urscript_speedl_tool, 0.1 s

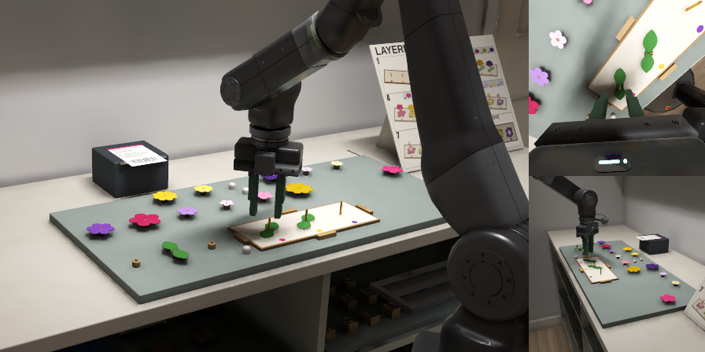R 30 531 1307, 0 100 0, 98 0 -18, 32. Base. Camera 597, 2 34 94, 100 -5 0

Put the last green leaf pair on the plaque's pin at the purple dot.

speedl(in_tool([-0.094, -0.116, -0.015, -0.01, 0.00, -0.68]), a=5)
rq_move(181)
set_base([0.000, 0.000, 0.00])
